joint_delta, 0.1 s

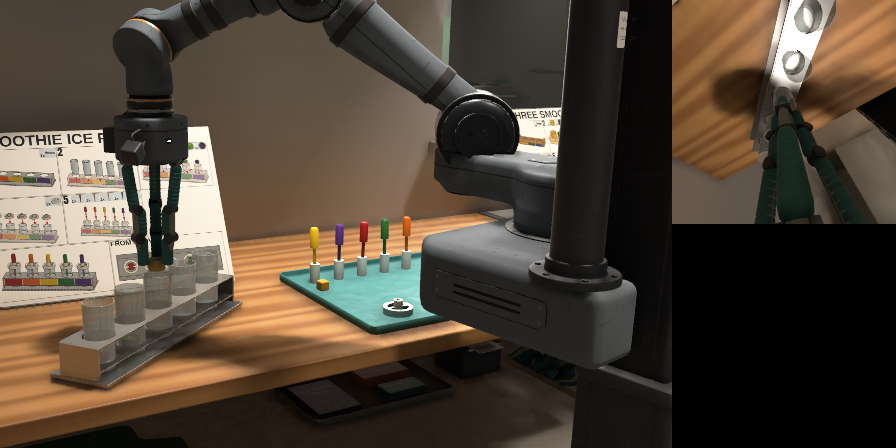R joints 1 -45 44 74 -20 74 25, 536 307 127, -1 0 -100, -4 -100 0, 23. Torso joints 699. Base. Camera -497 865 445, 73 -64 -23, -65 -76 2

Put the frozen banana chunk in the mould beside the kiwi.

R506491504511507481509499 B500500500
